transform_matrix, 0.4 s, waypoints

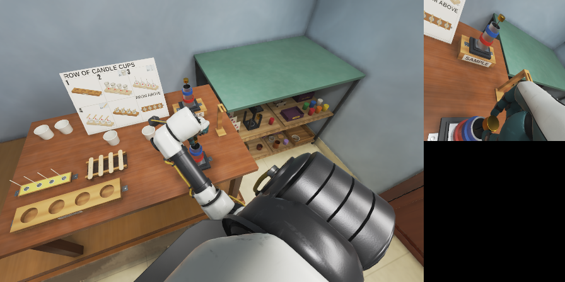R 403 -315 176, 0 0 -100, 58 -81 0, 13, tips 16 27 124, 15 66 125, 6 45 63, -10 43 56, -22 42 51. Base. Head -45 52. Camera 45 -55 721, 44 -43 -79, -70 -71 0
matrix: 0.814 0.580 -0.002 0.403 0.580 -0.814 0.002 -0.315 0.000 -0.003 -1.000 0.176; gripper: 0.013; thumb: 0.016 0.027 0.124; index: 0.015 0.066 0.125; middle: 0.006 0.045 0.063; ring: -0.010 0.043 0.056; little: -0.022 0.042 0.051
base: 0.000 0.000 0.000
head: -0.780 0.904

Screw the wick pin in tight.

matrix: 0.183 0.983 -0.002 0.402 0.983 -0.183 -0.002 -0.316 -0.003 -0.002 -1.000 0.176; gripper: 0.016; thumb: 0.015 0.026 0.124; index: 0.015 0.068 0.125; middle: 0.006 0.044 0.067; ring: -0.010 0.043 0.059; little: -0.022 0.041 0.054
